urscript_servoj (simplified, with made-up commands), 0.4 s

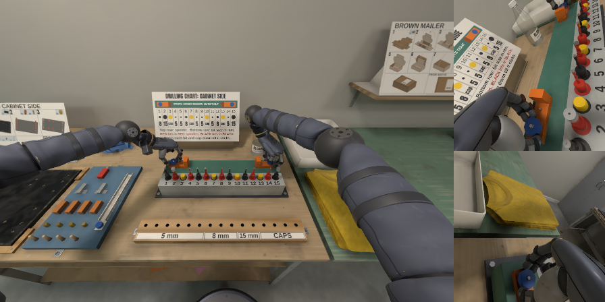R joints 90 9 -107 42 92 -114 163, 610 -198 103, 1 -1 -100, -66 -75 0, 29, tips 13 24 124, 23 68 126, 6 68 125, -10 43 56, -22 42 51. L joints 92 52 -104 85 107 -42 -24, 611 234 104, 0 0 -100, -65 76 0, 29, tips 15 -25 124, 24 -69 126, 6 -69 125, -10 -43 56, -22 -41 51. Torso joints 663. Base. Camera 134 0 582, 75 0 -66, -1 -100 0
right: servoj([1.5670, 0.1516, -1.8690, 0.7406, 1.6006, -1.9855, 2.8428])
right: rq_move(178)
right: set_thumb([0.013, 0.024, 0.124])
right: set_index([0.023, 0.068, 0.126])
right: set_middle([0.006, 0.068, 0.125])
right: set_ring([-0.010, 0.043, 0.056])
right: set_little([-0.022, 0.042, 0.051])
left: servoj([1.6055, 0.9029, -1.8234, 1.4884, 1.8652, -0.7341, -0.4165])
left: rq_move(177)
left: set_thumb([0.015, -0.025, 0.124])
left: set_index([0.024, -0.069, 0.126])
left: set_middle([0.006, -0.069, 0.125])
left: set_ring([-0.010, -0.043, 0.056])
left: set_little([-0.022, -0.041, 0.051])
set_torso([0.663])
set_base([0.000, 0.000, 0.0000])

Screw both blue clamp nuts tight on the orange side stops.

right: servoj([1.6499, 0.2593, -1.9537, 1.1011, 1.4706, -1.8366, 2.5838])
right: rq_move(153)
right: set_thumb([0.015, 0.020, 0.124])
right: set_index([0.023, 0.074, 0.126])
right: set_middle([0.006, 0.073, 0.125])
right: set_ring([-0.010, 0.041, 0.063])
right: set_little([-0.021, 0.039, 0.056])
left: servoj([1.7076, 0.9101, -1.9570, 1.6796, 1.2893, -0.7008, 0.5546])
left: rq_move(157)
left: set_thumb([0.015, -0.021, 0.124])
left: set_index([0.024, -0.074, 0.126])
left: set_middle([0.006, -0.073, 0.125])
left: set_ring([-0.010, -0.040, 0.062])
left: set_little([-0.021, -0.039, 0.056])
set_torso([0.662])
